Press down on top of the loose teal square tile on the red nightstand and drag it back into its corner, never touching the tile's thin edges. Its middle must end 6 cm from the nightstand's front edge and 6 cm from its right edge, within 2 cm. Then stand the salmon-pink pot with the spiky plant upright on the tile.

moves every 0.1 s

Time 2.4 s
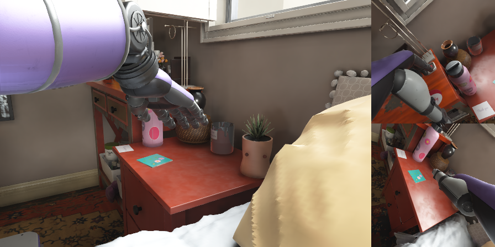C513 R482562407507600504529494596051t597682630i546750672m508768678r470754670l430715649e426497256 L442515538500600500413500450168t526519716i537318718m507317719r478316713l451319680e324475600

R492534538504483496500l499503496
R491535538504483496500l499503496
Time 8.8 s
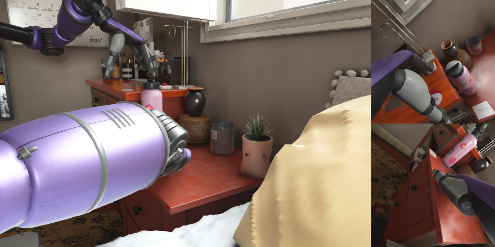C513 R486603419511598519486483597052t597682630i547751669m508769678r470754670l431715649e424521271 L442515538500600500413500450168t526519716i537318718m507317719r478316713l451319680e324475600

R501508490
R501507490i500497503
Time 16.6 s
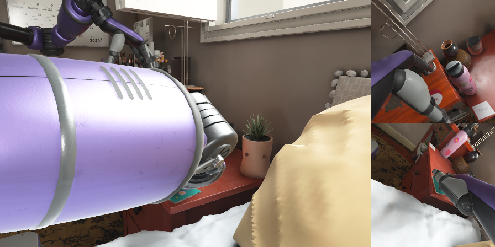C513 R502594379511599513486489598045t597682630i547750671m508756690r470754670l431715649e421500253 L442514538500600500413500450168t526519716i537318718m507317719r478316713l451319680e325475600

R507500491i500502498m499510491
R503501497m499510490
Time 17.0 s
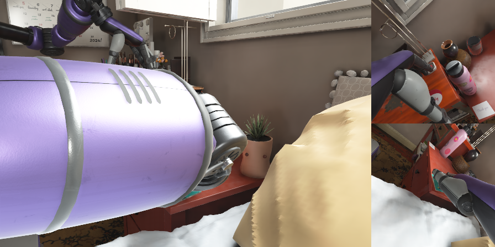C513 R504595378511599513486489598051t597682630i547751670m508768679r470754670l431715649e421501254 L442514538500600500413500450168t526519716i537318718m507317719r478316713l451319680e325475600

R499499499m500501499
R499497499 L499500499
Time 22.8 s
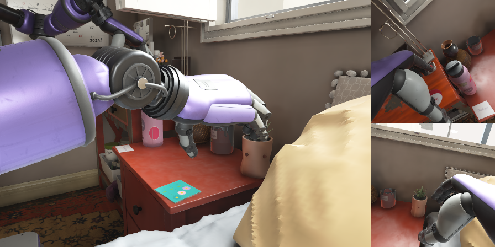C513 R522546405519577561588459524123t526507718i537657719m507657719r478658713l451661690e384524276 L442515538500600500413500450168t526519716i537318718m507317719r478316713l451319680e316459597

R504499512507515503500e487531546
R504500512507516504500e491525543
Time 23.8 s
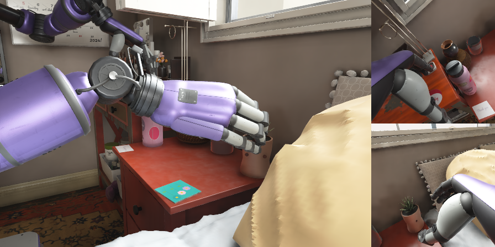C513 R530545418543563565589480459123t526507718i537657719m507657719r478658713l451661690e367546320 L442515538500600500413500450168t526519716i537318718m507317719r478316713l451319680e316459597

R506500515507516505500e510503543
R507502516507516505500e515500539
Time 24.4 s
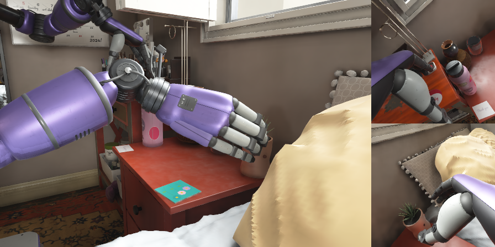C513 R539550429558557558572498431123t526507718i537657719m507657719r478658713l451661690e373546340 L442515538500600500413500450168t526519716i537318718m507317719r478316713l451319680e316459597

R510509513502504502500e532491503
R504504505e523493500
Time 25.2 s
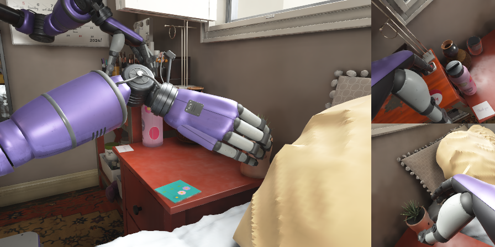C513 R544554434559557557570499429123t526507718i537657719m507657719r478658713l451661690e384543338 L442515538500600500413500450168t526519716i537318718m507317719r478316713l451319680e316459597

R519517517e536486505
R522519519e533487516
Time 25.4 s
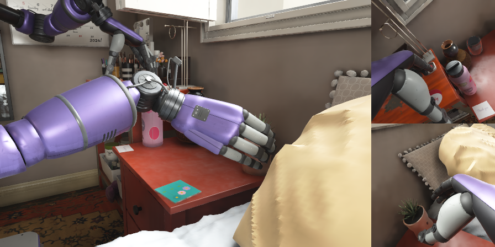C513 R548558438559557557570499429123t526507718i537657719m507657719r478658713l451661690e390541338 L442515538500600500413500450168t526519716i537318718m507317719r478316713l451319680e316459597

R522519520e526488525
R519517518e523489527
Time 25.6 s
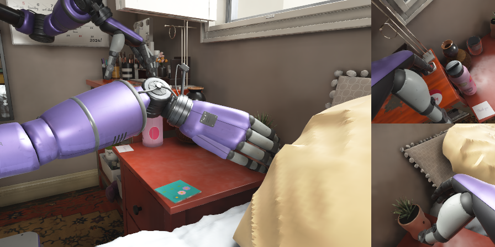C513 R553563443558557558571499430123t526507718i537657719m507657719r478658713l451661690e395539341 L442515538500600500413500450168t526519716i537318718m507317719r478316713l451319680e316459597

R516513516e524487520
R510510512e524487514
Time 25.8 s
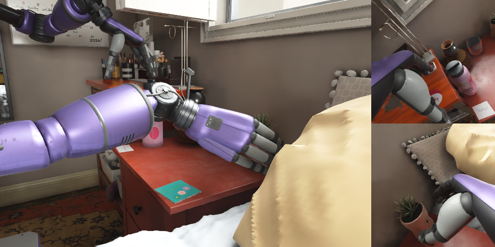C513 R557566446558557558571499430123t526507718i537657719m507657719r478658713l451661690e399537344 L442515538500600500413500450168t526519716i537318718m507317719r478316713l451319680e316459597

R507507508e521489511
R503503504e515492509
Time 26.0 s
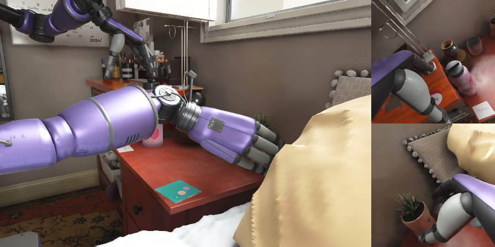C513 R558567448558557558571499429123t526507718i537657719m507657719r478658713l451661690e402535345 L442515538500600500413500450168t526519716i537318718m507317719r478316713l451319680e316459597

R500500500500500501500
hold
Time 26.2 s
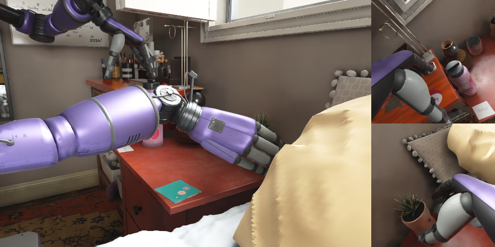C513 R558567448558557558571500429123t526507718i537657719m507657719r478658713l451661690e402535345 L442515538500600500413500450168t526519716i537318718m507317719r478316713l451319680e316459597

hold
R497499503
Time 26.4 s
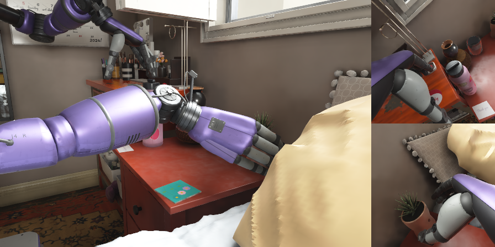C513 R558567448558558558571500429123t526507718i537657719m507657719r478658713l451661690e402535345 L442515538500600500413500450168t526519716i537318718m507317719r478316713l451319680e316459597

R495499508
R500498514
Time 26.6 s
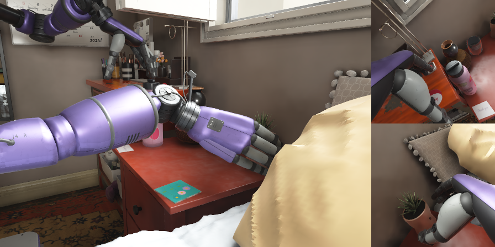C513 R557568450558558558571500429123t526507718i537657719m507657719r478658713l451661690e402535346 L442515538500600500413500450168t526519716i537318718m507317719r478316713l451319680e316459597

R508498518e521487521
R514499519e530481519
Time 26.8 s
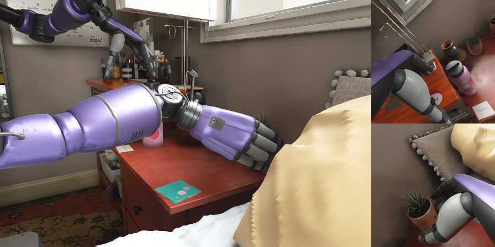C513 R560567454558557558571500429123t526507718i537657719m507657719r478658713l451661690e405533349 L442515538500600500413500450168t526519716i537318718m507317719r478316713l451319680e316459597

R515499515e527481521
R512498512e520485521
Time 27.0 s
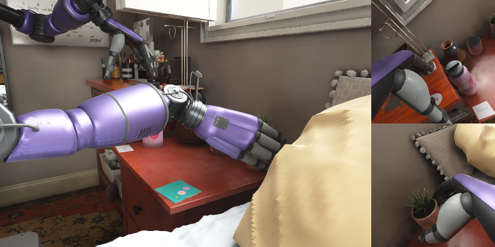C513 R564568458558557558570500429123t526507718i537657719m507657719r478658713l451661690e409530351 L442515538500600500413500450168t526519716i537318718m507317719r478316713l451319680e316459597

R507497508
R503498503
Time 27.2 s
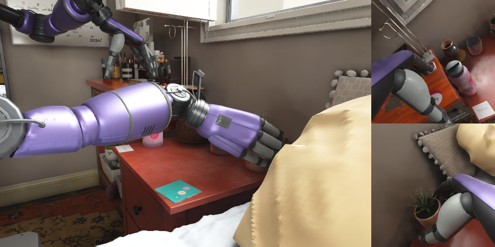C513 R565567459558557558571500429123t526507718i537657719m507657719r478658713l451661690e411529353 L442515538500600500413500450168t526519716i537318718m507317719r478316713l451319680e316459597

hold
hold
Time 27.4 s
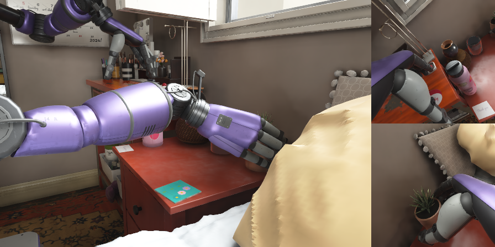C513 R565567459558558558571500429123t526507718i537657719m507657719r478658713l451661690e412529354 L442515538500600500413500450168t526519716i537318718m507317719r478316713l451319680e316459597

hold
hold
Rt500504500i500494500m500495500r500495500l500491502
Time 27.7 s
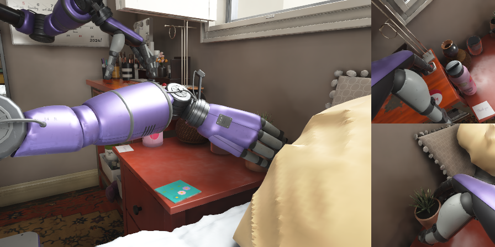C513 R565567459558558558571500429123t526507718i537657719m507657719r478658713l452660690e412529354 L442515538500600500413500450168t526519716i537318718m507317719r478316713l451319680e316459597

hold
R499499500t500504500i500494500m500495500r500495500l500493501
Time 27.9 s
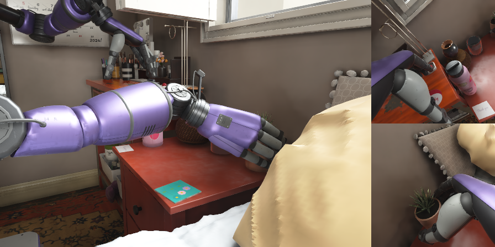C513 R565567459558558558571500429115t526511718i537651719m507652719r478653713l452652692e412529354 L442515538500600500413500450168t526519716i537318718m507317719r478316713l451319680e316459597

Rt500504500i500494500m500495500r500495500l500496500
Rt500504500i500494500m500495500r500495500
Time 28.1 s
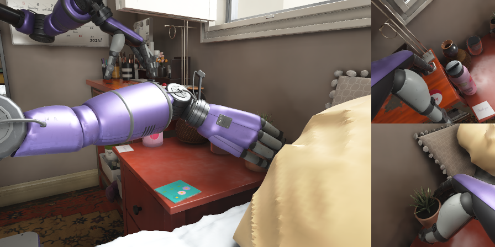C513 R565568459558558558571500429110t526513718i537648719m507649719r478650713l452649692e412529354 L442515538500600500413500450168t526519716i537318718m507317719r478316713l451319680e316459597

Rt500504500i500494500m500495500r500495500l500497500
Rt500504500i500494500m500495500r500495500l500497500
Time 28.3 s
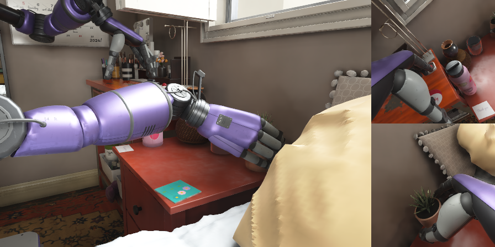C513 R565568459558558558571500429104t526515718i537644719m507646719r479647713l452648692e412529354 L442515538500600500413500450168t526519716i537318718m507317719r478316713l451319680e316459597

Rt500504500i500495500m500495500r500495500l500497500
Rt500504500i500495500m500495500r500495500l500497500
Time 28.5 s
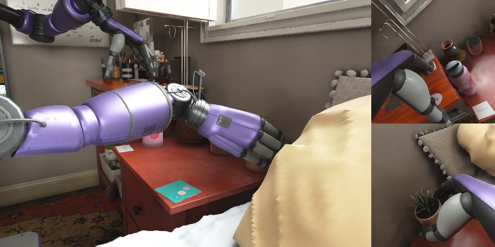C513 R565568459558558558571500429098t526517718i537641719m507643719r479644713l452645692e412529354 L442515538500600500413500450168t526519716i537318718m507317719r478316713l451319680e316459597

Rt500504500i500495500m500495500r500495500l500497500
Rt500505500i500500501m500495500r500495500l500497500
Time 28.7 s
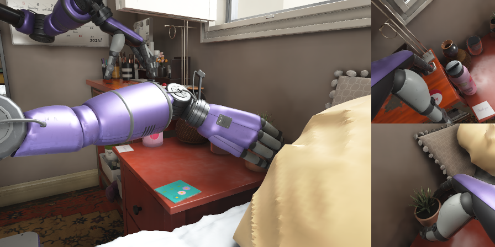C513 R565568459558558558571500429094t526520718i537639719m507640719r479641713l452643692e412529354 L442515538500600500413500450168t526519716i537318718m507317719r478316713l451319680e316459597

Rt500505500i500501500m500495500r500495500l500497500
Rt500505500m500495500r500495500l500497500
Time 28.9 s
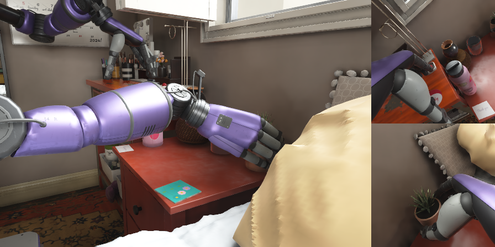C513 R565568459558558558571500429090t526523718i537641720m507638719r479638713l452641692e412529354 L442515538500600500413500450168t526519716i537318718m507317719r478316713l451319680e316459597

Rt500505500m499500500r500495500l500497500
Rt500502500i500498500m500499500l500497500
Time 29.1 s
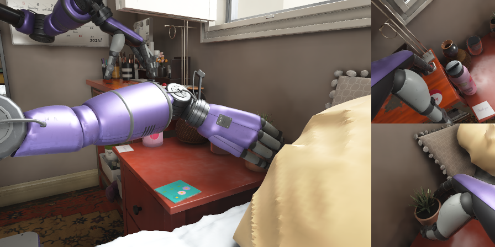C513 R565568459558558558571500429089t526524718i537641719m507638719r479635713l452639692e412529354 L442515538500600500413500450168t526519716i537318718m507317719r478316713l451319680e316459597

Rt500506499i500496500m500498499
Rt501510499i500494500m501496499
hold
Rt500511499i500493499m500495499r499499500l500498500
hold
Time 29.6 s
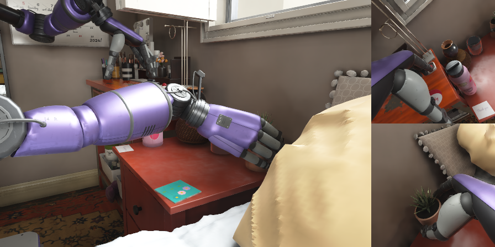C513 R565568459558558558571500429087t526525717i537639719m507637719r478633713l452637692e412529354 L442515538500600500413500450168t526519716i537318718m507317719r478316713l451319680e316459597

hold
Rr500499500
hold
R499497499
hold
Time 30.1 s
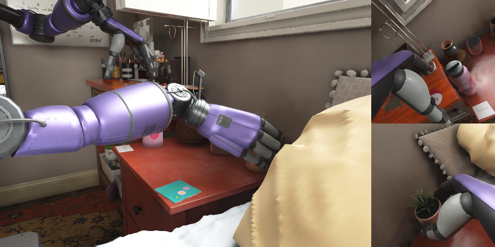C513 R565568459558558558571500429087t526525717i537639719m507637719r478632713l452636692e412529354 L442515538500600500413500450168t526519716i537318718m507317719r478316713l451319680e316459597

hold
R497491498
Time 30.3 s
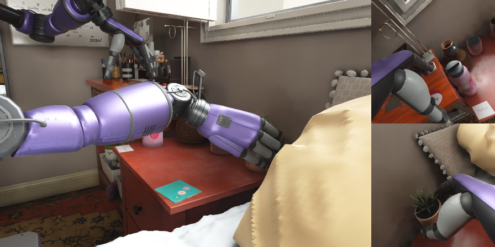C513 R565567459558558558571500429087t526525717i537639719m507637719r478632713l452636692e412529354 L442515538500600500413500450168t526519716i537318718m507317719r478316713l451319680e316459597

R494484496
R487476491
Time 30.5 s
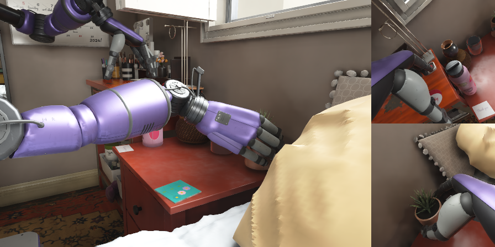C513 R563564458558558558571500429087t525525717i537639719m507637719r478632713l452636692e411529353 L442515538500600500413500450168t526519716i537318718m507317719r478316713l451319680e316459597

R478473486e496503487
R467479480t503511499i500494500e489508479
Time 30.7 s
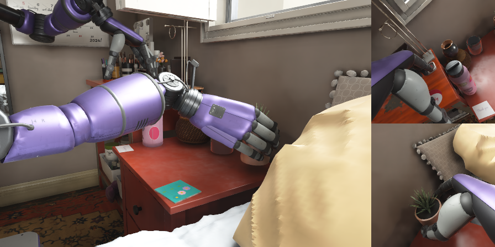C513 R558558454558558557570500429087t525525717i537639719m507637719r478632713l452636692e409531348 L442515538500600500413500450168t526519716i537318718m507317719r478316713l451319680e316459597

R461487476e482512474
R457495473e477514471
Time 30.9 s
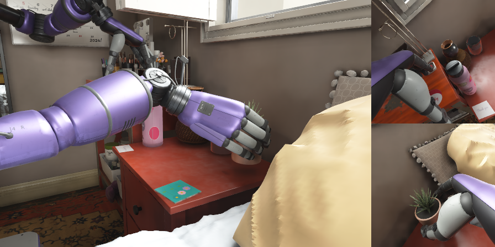C513 R549557449558558557570500429087t526525717i537639719m507637719r478632713l452636692e404534342 L442515538500600500413500450168t526519716i537318718m507317719r478316713l451319680e316459597

R456496472e475512469
R454497472e475510469
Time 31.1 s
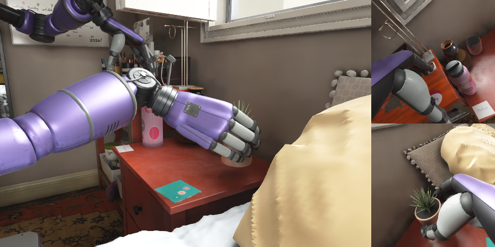C513 R539556443558558557570500429087t526525717i537639719m507637719r478632713l452636692e398537334 L442515538500600500413500450168t526519716i537318718m507317719r478316713l451319680e316459597

R454497472e475509469
R454498472e474507470
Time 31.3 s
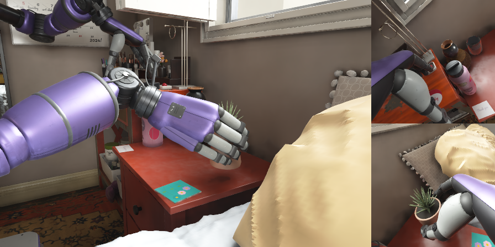C513 R529556437558558557570500429087t526525717i537639719m507637719r478632713l452636692e391539326 L442515538500600500413500450168t526519716i537318718m507317719r478316713l451319680e316459597

R455498472e474505470
R454497471e474504470
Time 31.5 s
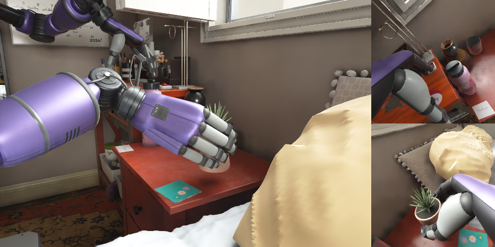C513 R519555431558558557570500429087t526525717i537639719m507637719r478632713l452636692e384541318 L442515538500600500413500450168t526519716i537318718m507317719r478316713l451319680e316459597

R454498471e473503471
R456501472e473501472
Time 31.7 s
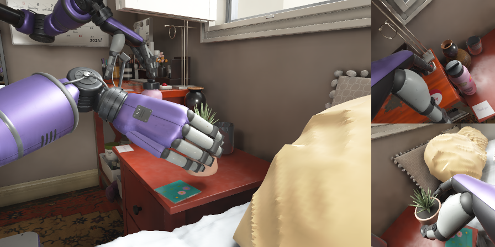C513 R510555424558558557570500429087t526525717i537639719m507637719r478632713l452636692e377542310 L442515538500600500413500450168t526519716i537318718m507317719r478316713l451319680e316459597

R460503475e475499475
R465510479e477498479
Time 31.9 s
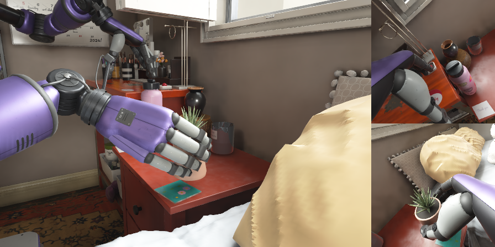C513 R501556419558558558571500429087t526525717i537639719m507637719r478632713l452636692e370541303 L442515538500600500413500450168t526519716i537318718m507317719r478316713l451319680e316459597

R472515483e481498485
R480516488e487500492
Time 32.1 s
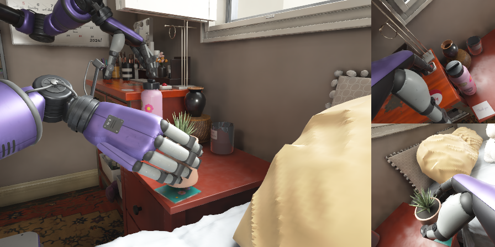C513 R496560416558557558571500429087t526525717i537639719m507637719r478632713l452636692e364540298 L442515538500600500413500450168t526519716i537318718m507317719r478316713l451319680e316459597

R487512492e494501498
R493506496e501501503
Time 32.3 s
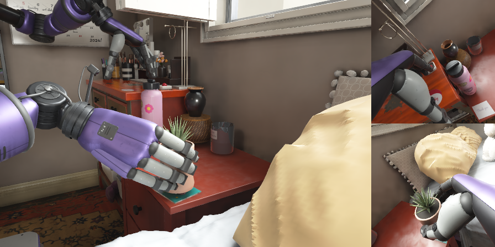C513 R494563415558557558571500429087t526525717i537639719m507637719r478632713l452636692e361540296 L442515538500600500413500450168t526519716i537318718m507317719r478316713l451319680e316459597

Re506501506
hold
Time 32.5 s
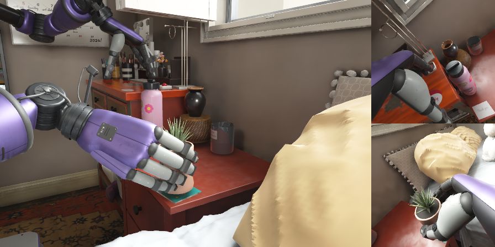C513 R494563415558557558571500429087t526525717i537639719m507637719r478632713l452636692e360540295 L442515538500600500413500450168t526519716i537318718m507317719r478316713l451319680e316459597

hold
hold
hold
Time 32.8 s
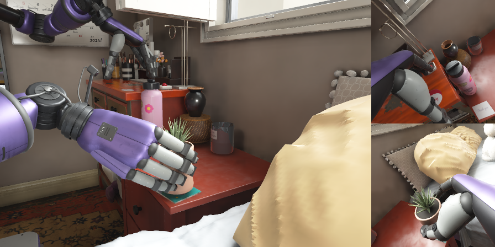C513 R494563415558558558571500429087t526525717i537639719m507637719r478632713l452636692e360540295 L442515538500600500413500450168t526519716i537318718m507317719r478316713l451319680e316459597

R499501499
R499505499
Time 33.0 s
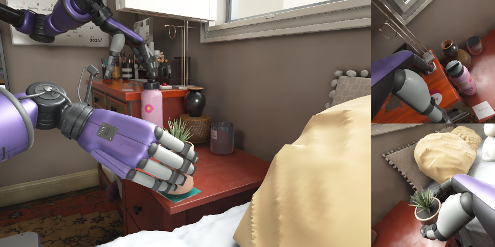C513 R494563415558558558571500429087t526525717i537639719m507637719r478632713l452636692e360540295 L442515538500600500413500450168t526519716i537318718m507317719r478316713l451319680e316459597

R498507499
R498506499
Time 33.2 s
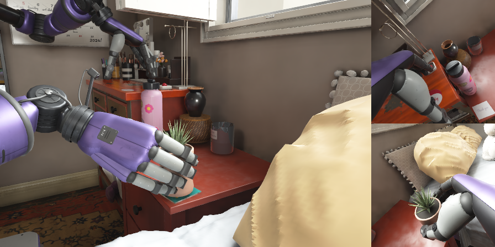C513 R494566415558558558571500429087t526525717i537639719m507637719r478632713l452636692e360540296 L442515538500600500413500450168t526519716i537318718m507317719r478316713l451319680e316459597

hold
hold
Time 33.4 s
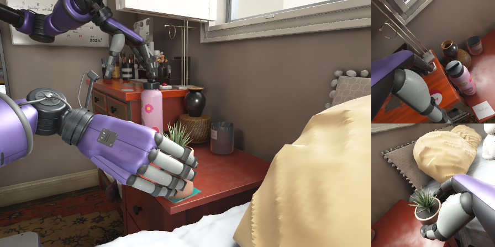C513 R494566415558557558571500429087t526525717i537639719m507637719r478632713l452636692e359541295 L442515538500600500413500450168t526519716i537318718m507317719r478316713l451319680e316459597

hold
R499499500t501506500i500497500m500497500
Rt499500500i500499500m500499500
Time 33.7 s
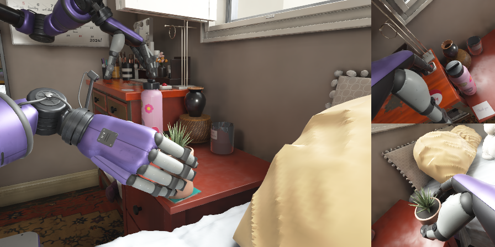C513 R494566415558558558571500429089t526524718i537640719m507638719r478632713l452636692e359541296 L442515538500600500413500450168t526519716i537318718m507317719r478316713l451319680e316459597

Rt500498500i500501500m500502500r500502500l500502500
Rt500497500i500503500m500503500r500503500l500503500
R499500499t500497500i500504500m500504500r500505500l500505500
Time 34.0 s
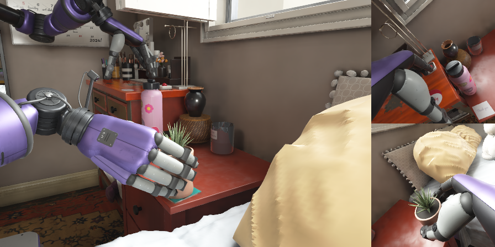C513 R494566415558558558571500429092t526522717i537642719m507640719r478635713l452639692e359541296 L442515538500600500413500450168t526519716i537318718m507317719r478316713l451319680e316459597

Rt500493500i500508500m500508500r500512500l500512500
Rt500493500m500508500r500514500l501508500
